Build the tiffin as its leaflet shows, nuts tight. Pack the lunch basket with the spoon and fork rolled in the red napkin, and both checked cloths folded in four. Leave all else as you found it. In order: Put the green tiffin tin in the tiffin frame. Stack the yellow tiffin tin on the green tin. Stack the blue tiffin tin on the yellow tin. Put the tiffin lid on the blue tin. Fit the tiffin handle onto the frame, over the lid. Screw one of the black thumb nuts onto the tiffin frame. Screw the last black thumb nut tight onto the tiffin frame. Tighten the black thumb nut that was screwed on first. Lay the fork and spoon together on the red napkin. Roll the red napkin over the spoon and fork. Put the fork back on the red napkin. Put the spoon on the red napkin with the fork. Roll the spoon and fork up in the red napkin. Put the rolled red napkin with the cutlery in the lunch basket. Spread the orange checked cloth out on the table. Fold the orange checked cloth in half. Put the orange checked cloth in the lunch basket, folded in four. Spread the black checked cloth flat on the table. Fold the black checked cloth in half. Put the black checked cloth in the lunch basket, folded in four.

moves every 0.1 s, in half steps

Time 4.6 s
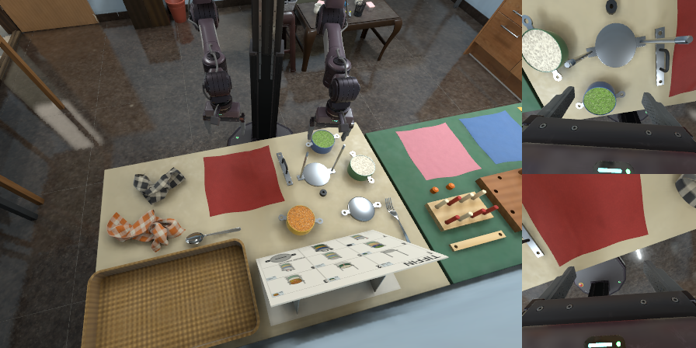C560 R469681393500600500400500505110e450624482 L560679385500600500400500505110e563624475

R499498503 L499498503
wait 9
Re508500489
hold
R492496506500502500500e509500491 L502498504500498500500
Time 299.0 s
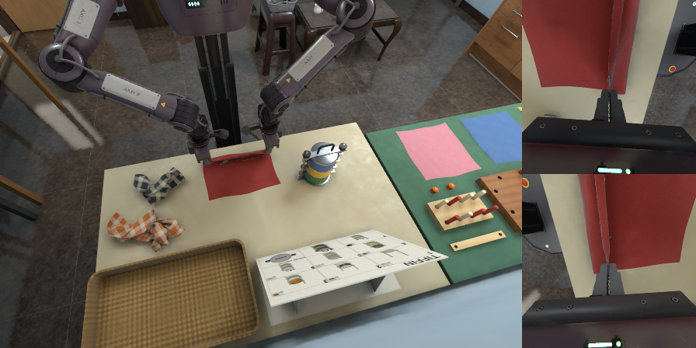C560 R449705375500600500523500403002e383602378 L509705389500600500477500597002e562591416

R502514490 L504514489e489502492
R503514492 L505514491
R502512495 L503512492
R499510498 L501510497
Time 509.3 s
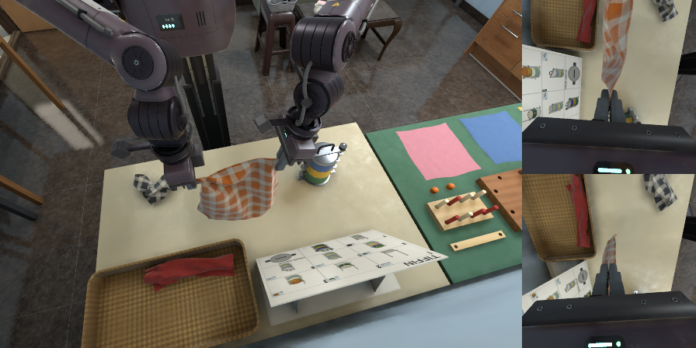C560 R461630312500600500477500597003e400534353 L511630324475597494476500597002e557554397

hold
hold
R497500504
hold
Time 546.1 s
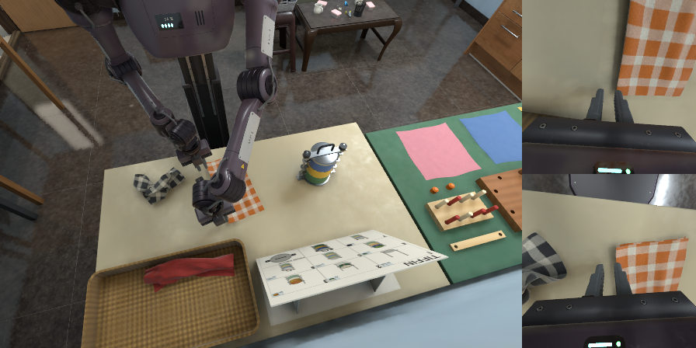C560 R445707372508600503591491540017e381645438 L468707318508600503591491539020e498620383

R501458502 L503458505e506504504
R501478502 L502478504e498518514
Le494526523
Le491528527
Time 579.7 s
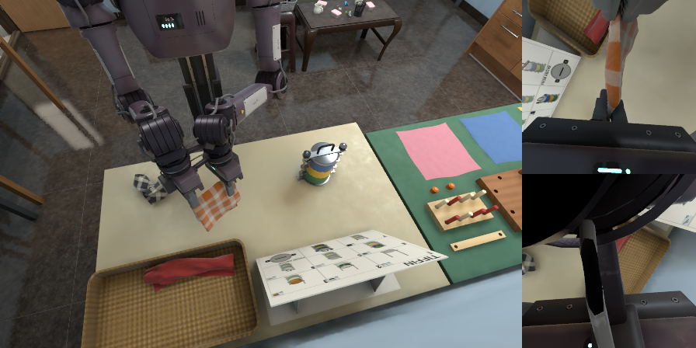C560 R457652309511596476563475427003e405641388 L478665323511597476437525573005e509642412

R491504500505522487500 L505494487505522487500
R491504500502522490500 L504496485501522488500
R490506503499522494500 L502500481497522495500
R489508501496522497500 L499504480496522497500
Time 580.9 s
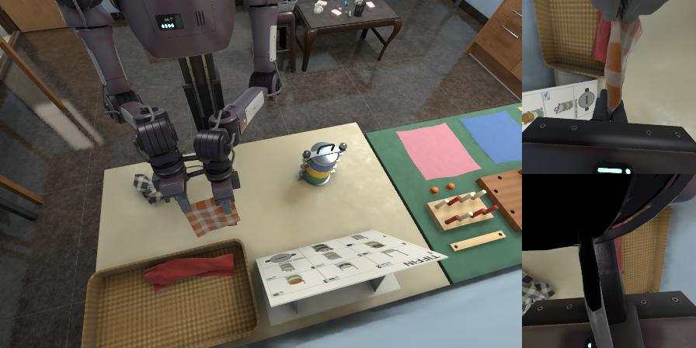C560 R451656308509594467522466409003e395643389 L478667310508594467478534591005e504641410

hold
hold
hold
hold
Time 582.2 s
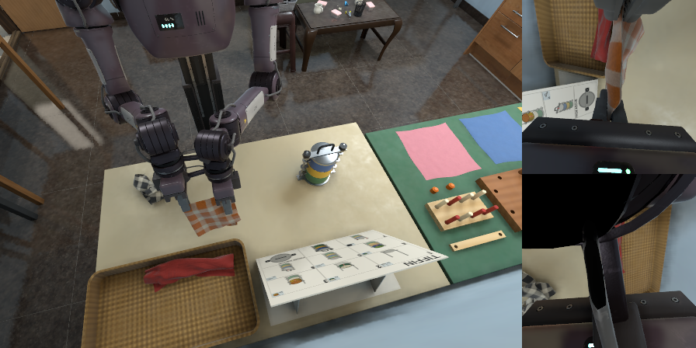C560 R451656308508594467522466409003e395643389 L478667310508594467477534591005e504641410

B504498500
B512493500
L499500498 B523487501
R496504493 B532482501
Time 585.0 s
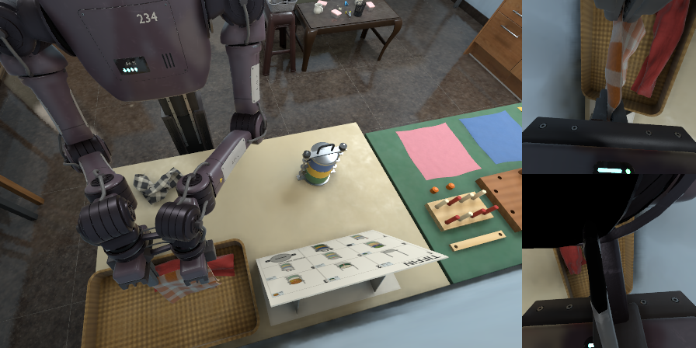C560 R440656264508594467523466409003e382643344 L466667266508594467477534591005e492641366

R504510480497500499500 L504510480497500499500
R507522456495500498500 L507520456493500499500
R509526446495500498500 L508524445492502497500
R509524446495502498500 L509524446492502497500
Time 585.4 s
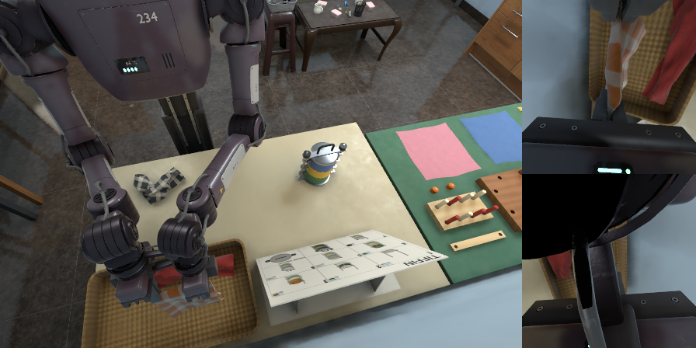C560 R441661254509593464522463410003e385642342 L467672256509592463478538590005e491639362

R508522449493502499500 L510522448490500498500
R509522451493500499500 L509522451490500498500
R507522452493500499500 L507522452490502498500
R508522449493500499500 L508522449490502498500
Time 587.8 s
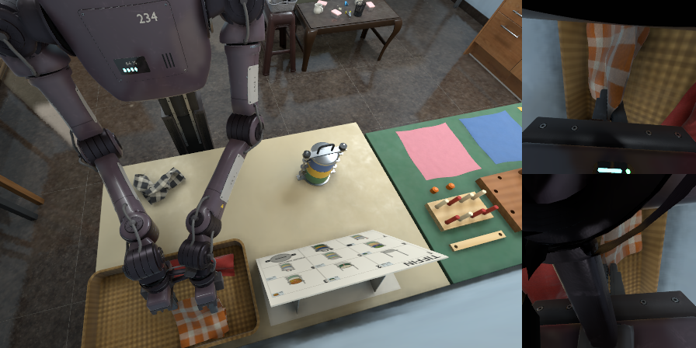C560 R440700254508593464522463410003e388645350 L467706252512585449480552583005e489640363

R492524529504500500500 L495512527
R494520528504500500500 L496508524
R494518528504500503500 L496506524
R494518528504500503500 L494506523
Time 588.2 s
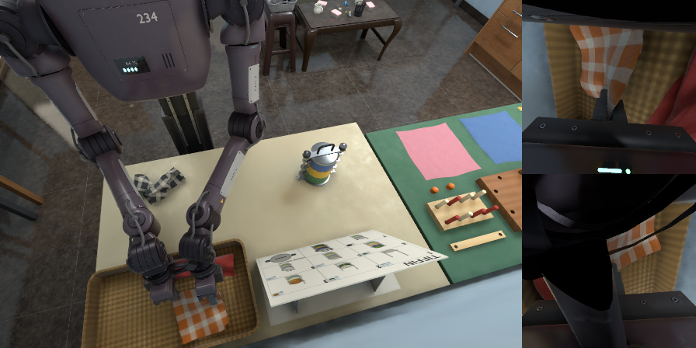C560 R438704260507594467522466409003e386646354 L466708257512585449480553583005e490642367

R492520529 L494506523
R492520529503500501500 L495506522
R493518526503500501500 L496506524
R494518525504500500500 L497506521
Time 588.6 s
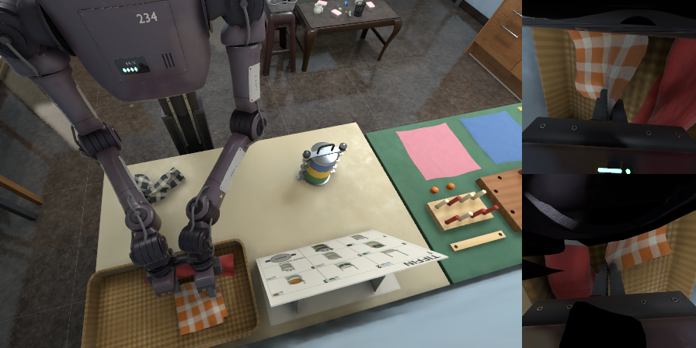C560 R437709265507595469523468408003e384647358 L465710262512585449480553583005e491643371

R495510516 L499502512
R497504508
hold
R498500501
hold
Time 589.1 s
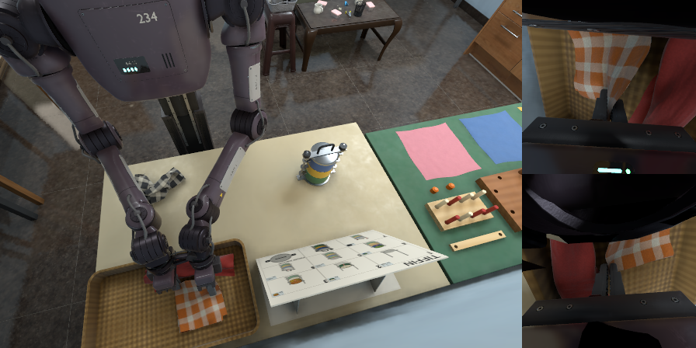C560 R437710267508595470522469408003e384647359 L464711263512585449480553583005e492643372

hold
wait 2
R498500501499502503512 L501496502498500501510
R498498501
R496494506 L500490509
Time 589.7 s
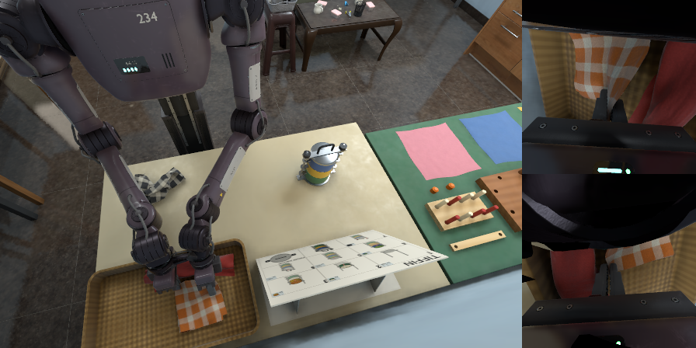C560 R437710267507595470522469408003e384647359 L464710263512585449480553582005e492644372

R495488509500500500500 L499484516
R496486511 L497482521
R500482509 L494480523
R499476512 L493476526
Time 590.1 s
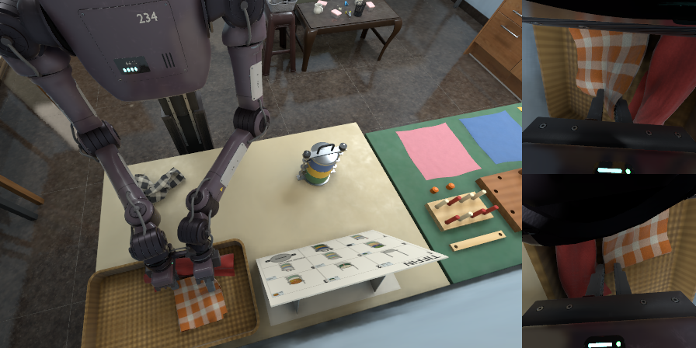C560 R436707268507595470522469408015e382648360 L464707267512585448480553582015e494645376

R496468515 L494470529
R497464517 L493466530
R497460517500500500529 L494462529502500499529
R494446514503500501500 L495448527509500500500
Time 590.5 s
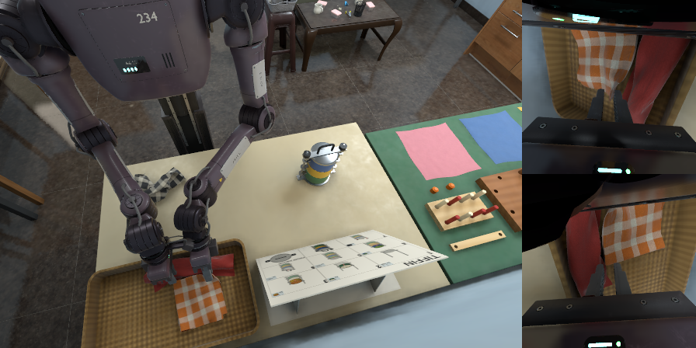C560 R435700272507595470522469408015e379648362 L462699273512585449480553583015e498645380

R491434513 L499434525517500503500
R490428512504500500500 L499426525521500505500
R490426512505500502500 L497426526521500505500
R493424512505500502500 L497426526521500505500
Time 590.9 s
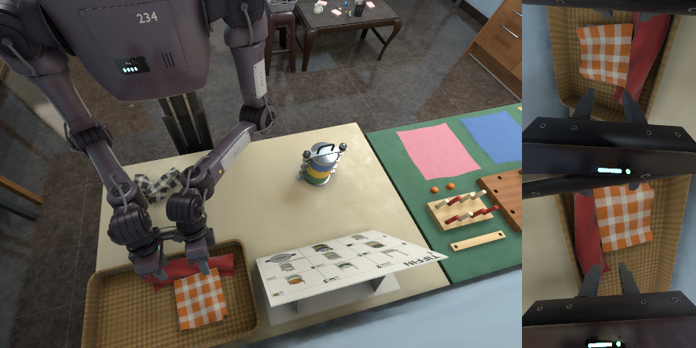C560 R433684274506596473522472407038e376648360 L462684278509592461478540589044e498645379

R493430512 L498430523520500504500
R495458507503500501500 L501456515513500503500
hold
hold
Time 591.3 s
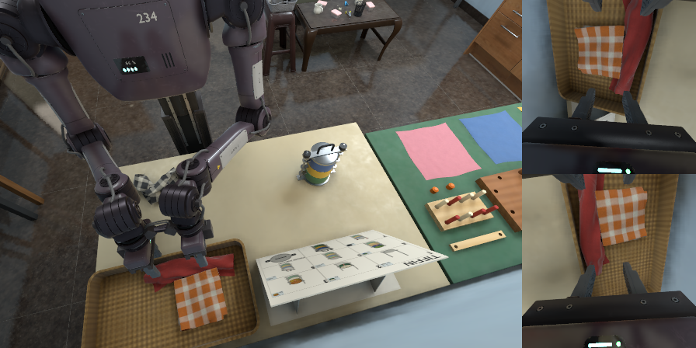C560 R432675275506597475523474406044e376647358 L462675281507595470478531593044e495645377

hold
R499498503
hold
L499498503 B496500500
B485500500
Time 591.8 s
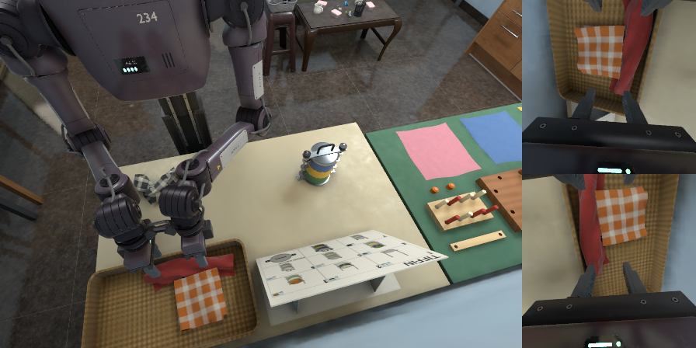C560 R432675276506597475523474406044e376647358 L462675282507595470478531593044e495645377

B470499499
B457499499
B448499499
B444499498
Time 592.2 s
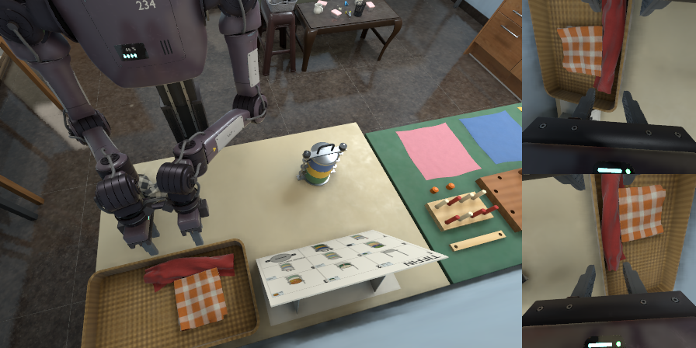C560 R427675293506597475522474406044e370647376 L457675299507595470478531593044e491645394

B445499498
B452500499
B465500500
B479499500
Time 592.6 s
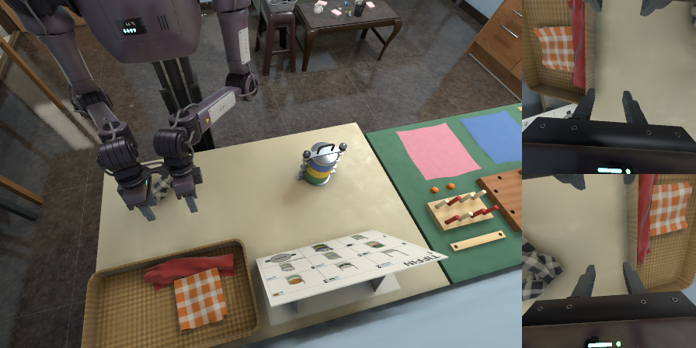C560 R421674314506596474522474406044e366647396 L451674320507595470478531592044e485645414

hold
hold
hold
hold
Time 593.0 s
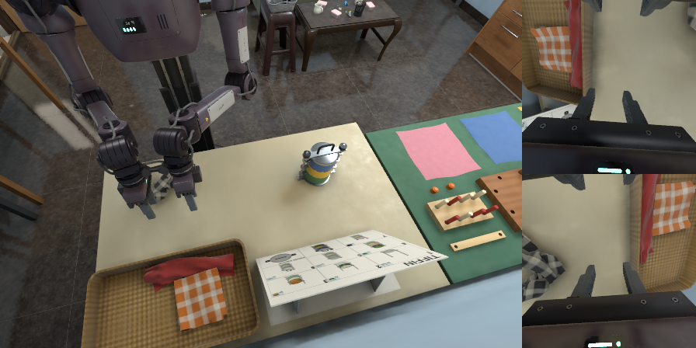C560 R421675314506597475522474406044e366647397 L451675320507595470478530593044e484645416

hold
hold
hold
hold
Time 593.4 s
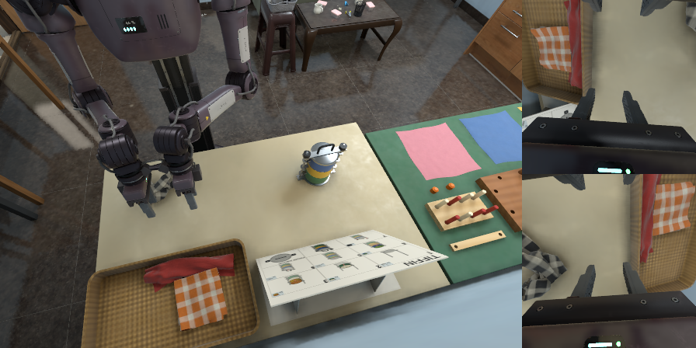C560 R421675315506597475522474406044e365647398 L450675321507595470478531593044e485645416

hold
hold
R477504534507500501500 L486502536507500501500
R452508566513500503500 L471506568513500503500
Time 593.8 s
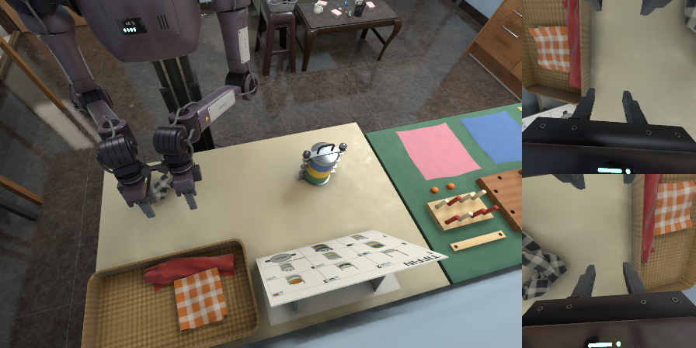C560 R419675317505597477522477405044e364648400 L449675323506596472478528593044e485645417

R443510579515500504500 L466506579515500504500
R444510577518498505500 L467506579517500503500
R445512574518498505500 L470508575518498505500
R446512571518500505500 L469510573518498505500
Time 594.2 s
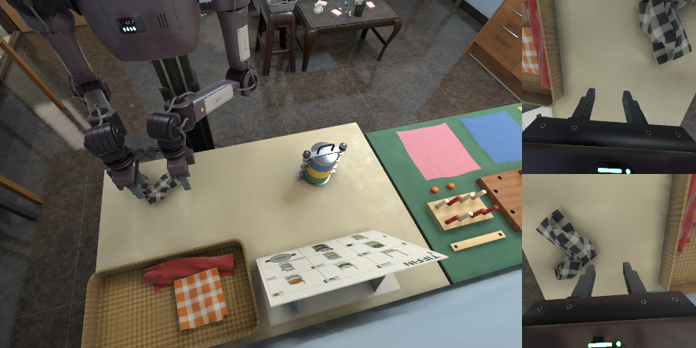C560 R406678334503599489523489403044e359648414 L442677341504599484477516596044e484647424

R447510573516500505500 L467508574517500503500
R450508569515500504500 L470506570515500504500
R468504545510500502500e486494527 L482504545510500502500
R492502515 L495500516
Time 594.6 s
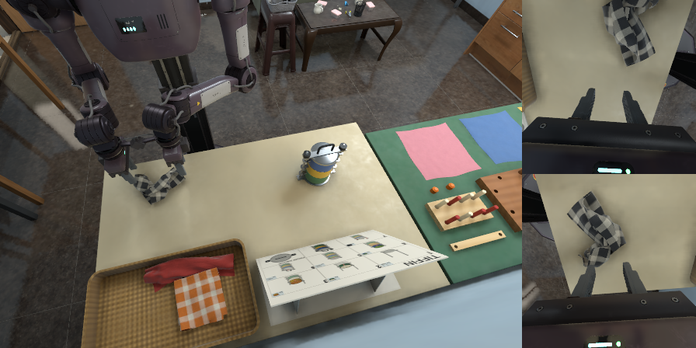C560 R396680348501600499523499403044e354646425 L436678354502600494476506597044e483648429

R502500499501500502500
hold
hold
R500498504
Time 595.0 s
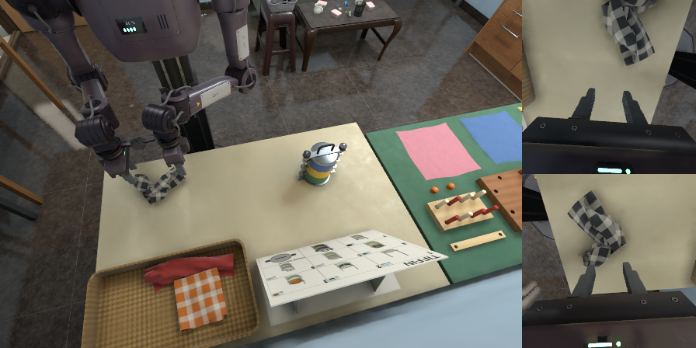C560 R396680347500600500523500403044e354646424 L436679354502600495477505597044e483648428

R501498506
L500500504
hold
hold
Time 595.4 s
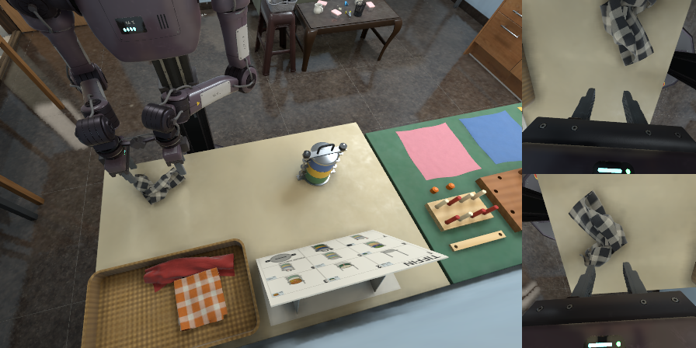C560 R396680348500600500523500403044e354646424 L436679354502600495477505597044e483648429

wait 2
R502498504 L502498504
R504498503 L504498503 B500500498
R507500501500498500500 L508498503500498500500 B500500495
R511500499500496500500 L511500504500496500500 B500500493
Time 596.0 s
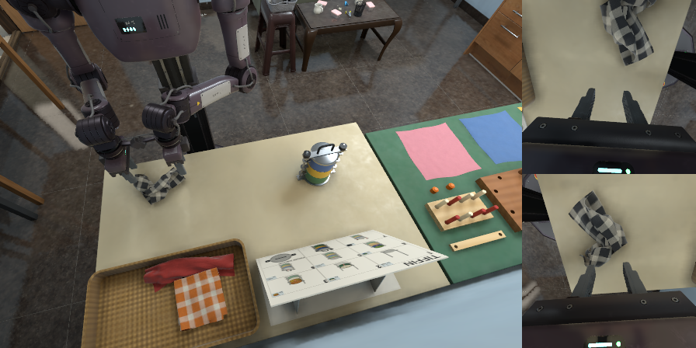C560 R396680348500600500523500403044e354646424 L436678354502600495477505597044e484648428

R513498498500496500500 L511500504500496500500 B500500491
R515498499500496500500 L513498505498496501500 B500500489
R517498498500494500500 L516498505498494501500 B500500487
R521498498500494500500 L519500506500494500500 B500500485
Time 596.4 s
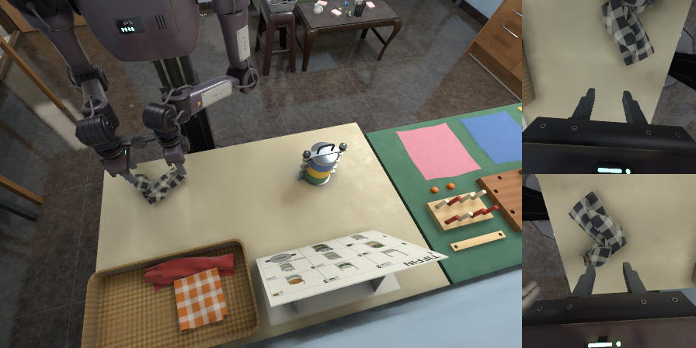C560 R397680348500600500524500403044e354647424 L436679354501600494476506597044e485648428

R523500497500494500500 L521500507500494500500 B500500483
R525500497500492500500 L524498508500492500500 B500500481
R527498496500492500500 L524498508500492500500 B500500480
R527498496499492498500 L524500508500492500500e514498506 B500500479
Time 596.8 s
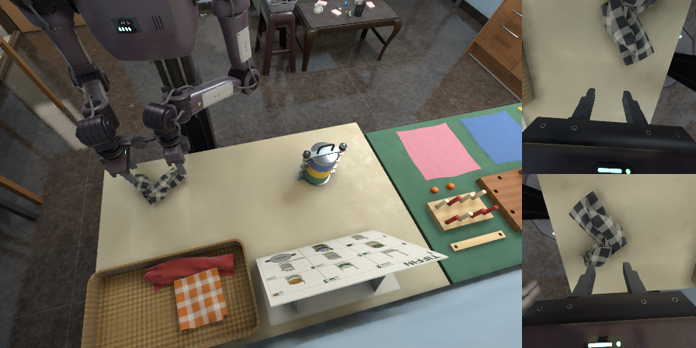C560 R397680348500600500524501403044e355648424 L436679354501600495476506597044e486648427

R528498497499492498500 L526500507500492500500e516498505 B500500479
R530498497500492500500 L528498506500492500500 B500500478
R530500494500490500500 L529498508500490500500 B500500477
R531500496500490500500 L529500508500490500500 B500500477
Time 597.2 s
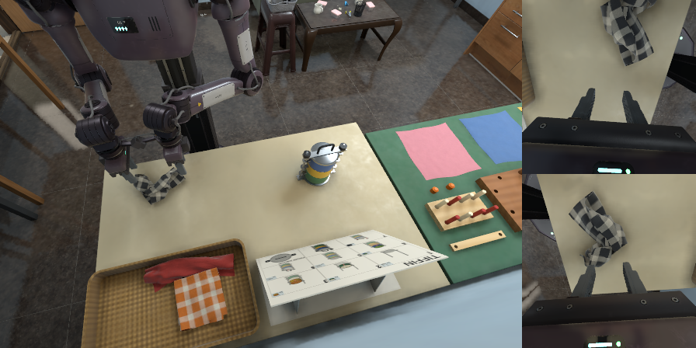C560 R397680348500600500524500403044e356648425 L436678354501600495476505597044e489647425

R530498497498492501500 L529500508500492500500 B500500477
R530498497498492501500 L527498509500492500500 B500500477
R529500495500490500500 L526498507499490498500 B500500478
R529500495500490500500 L526500507499490498500 B500500479
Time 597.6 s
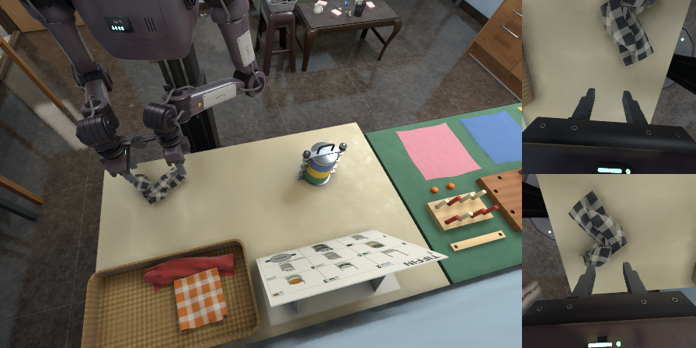C560 R397680348499600500524500403044e357648425 L436679354501600494476506597044e491647423

R527498496499492498500 L526500507500492500500 B500500479
R525498497499494498500 L523500506500494500500 B500500480
R523498497500494500500 L519498506500494500500 B500500482
R519498497500494500500 L519498506500494500500 B500500484
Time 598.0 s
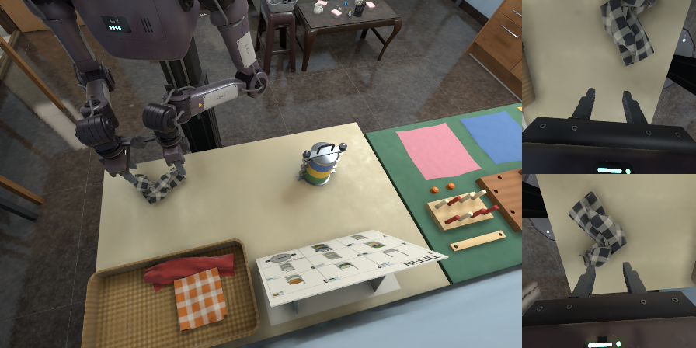C560 R397680348500600500523500403044e358649426 L436679354501600494477506597044e493646421

R517500498500494500500 L519500506500494500500 B500500486
R517500498500494500500 L516500505500494500500 B500500487
R515498499500496500500 L512498505500496500500 B500500489
R511498499500496500500 L509498505500496500500 B500500492
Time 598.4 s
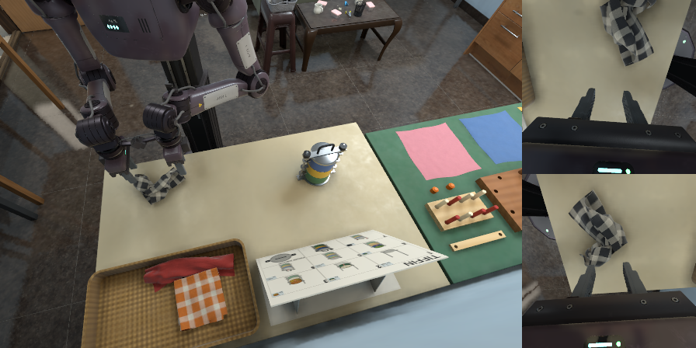C560 R396680348500600500523500403044e359649426 L436679354501600495477506597044e494646420

R507498501 L506498504 B500500494
L504500503 B500500496
R501500502
hold
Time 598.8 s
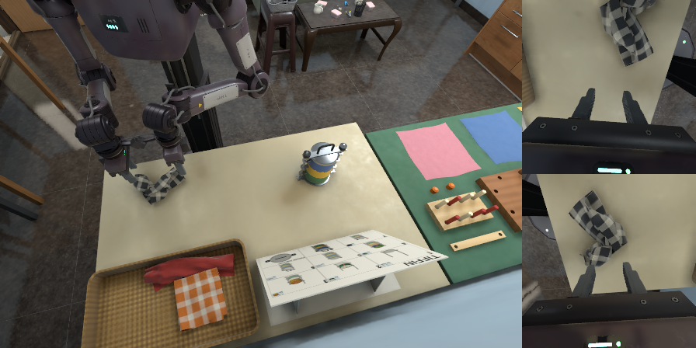C560 R396680348500600500523500403044e359649427 L436679354501600495477505597044e494646420

hold
R495504518488508499486
R492508533479516497500
R491510540474518497500
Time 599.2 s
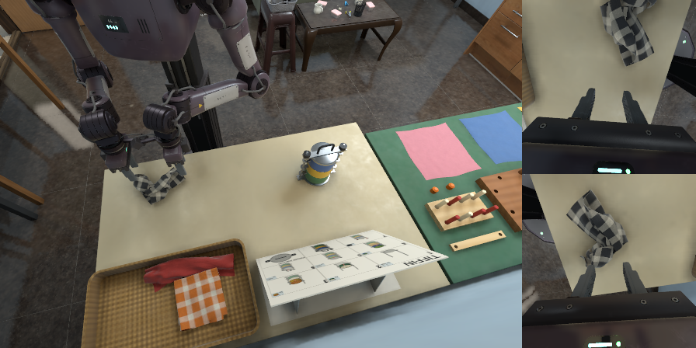C560 R396681351500600492517492402044e354648433 L436679354501600495477505597044e494646420

R491510540474516497500
R492508538476516496500
R494508537476518496500
R496508538474518497500
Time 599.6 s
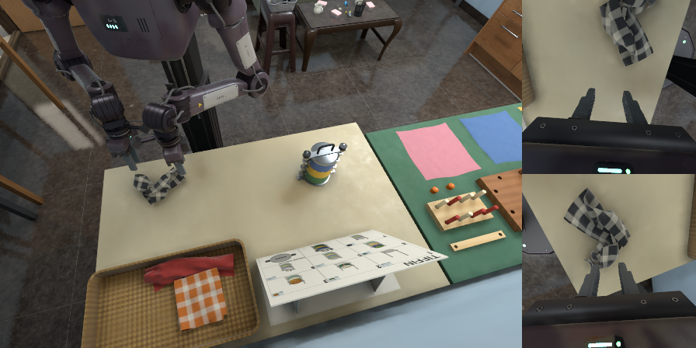C560 R394683359500596473504473404030e333643439 L436679354501600495477505597044e494646420

R496508538477516498500
R499510530481512498500
R501512524485510501500
R504514522487510502500
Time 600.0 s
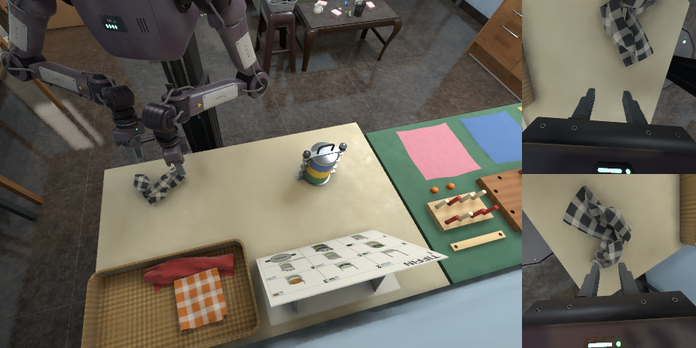C560 R393685366497591458494458409030e311629419 L435679354501600495477505597044e494646420

R502516521487512502500
R499516525486512503500
R498518528487512504500e529452387
R496522529485514505500e550466402
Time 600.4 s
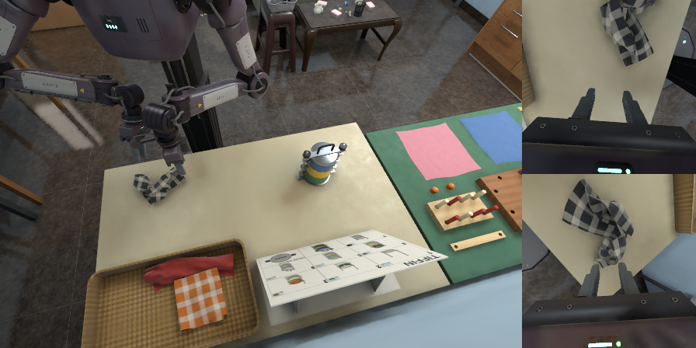C560 R393689370491585449487448416030e313616392 L436679354501600495477505597044e494645420

R497526535480516505500e576478405
R495526536476518505500e592494424
R496526538474520506500e590516456
R499522534478516504500e573530484
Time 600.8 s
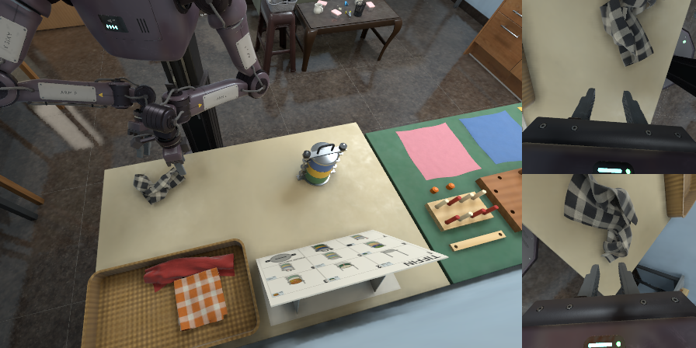C560 R391695377480574436479433429030e332614375 L436679354501600495477505597044e494645420

R499510521487510502500
R499502507
R499500503
hold
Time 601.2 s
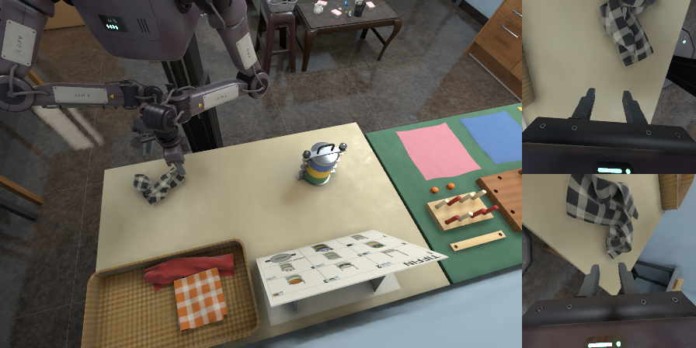C560 R391697380477570433476429434030e337617374 L436679354501600495477505597044e494646420

hold
hold
R500500500
hold
hold
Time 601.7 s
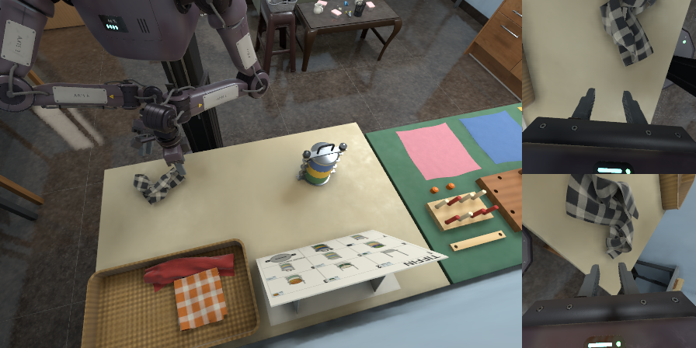C560 R391697380477571433476429434030e336617374 L436679354501600495477505597044e494646420

R494494487512496492494 L489512514504492500490
R488488477521494483500e407464524 L480526528508486503500
R485486474523494480500 L475532530507482501500
R486486476523494480500 L474532528504482500500
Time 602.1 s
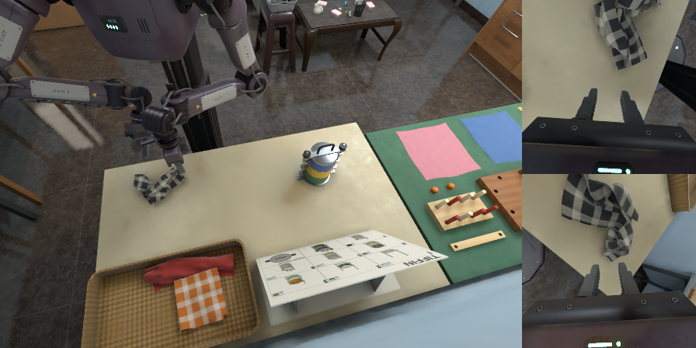C560 R389695375486581442472441424030e321611380 L432684358501600499468501595034e492646422

R492486479518494482500 L478526524501486502500
R497488484514494484500 L484522521501488502500
R499488485513494487500 L486520518500488500500
R497490484510496488500e465526606 L487518515500490500500
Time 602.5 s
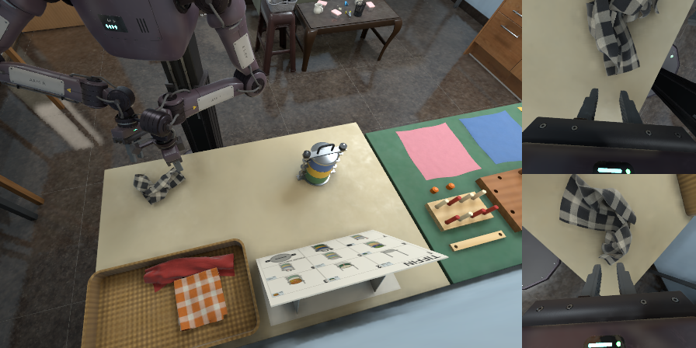C560 R388692371499589454469455416024e304614403 L428689363500600500458500591034e492646423

R494490483508496489500e484524586 L489516514500490500500
R493490481509496491500e496526573 L489516514500490500500
R492492484511498490500e506528557 L488516512500492500500
R491490482513498489500e511526532 L487520513500490500500
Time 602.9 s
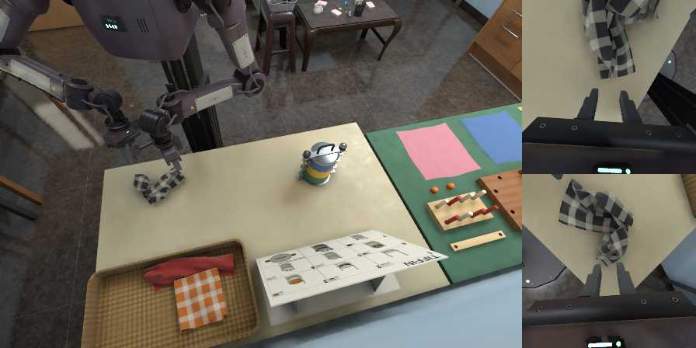C560 R386691367507592461469465412024e302620420 L425693366501600500452500588034e491646423

R487486478517494485500e514520511 L483526515498482501500
R485484474522494482500 L478530515498478501500
R485484474524494481500 L478532513501478502500
R487482473524492481500 L479532512501476502500
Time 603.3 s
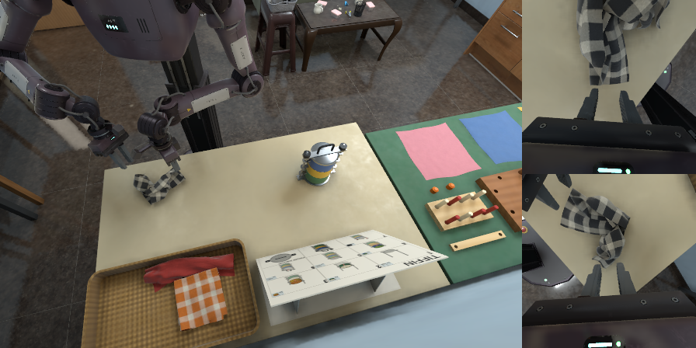C560 R383688362521595476469483407024e304622419 L420700368500600500439500579034e489647423

R486480476524492481500 L480532514500476500500
R490482480521494483500e495484471 L482526513500480500500
R497490490e495486480 L492512506
Re499496494 L499502503
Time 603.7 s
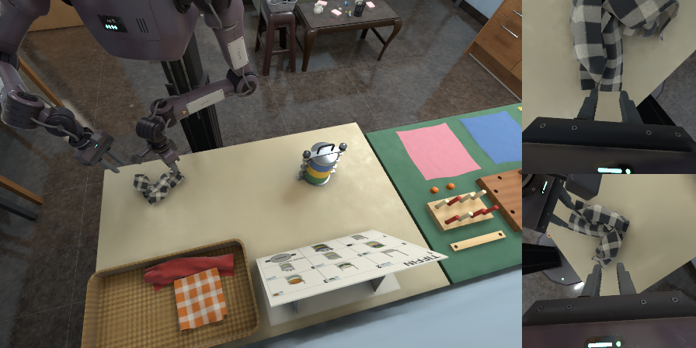C560 R380685357533594490472500404024e303619413 L417705370500600500429500570034e486647424

R504498503500500500500
hold
hold
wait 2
L500500500
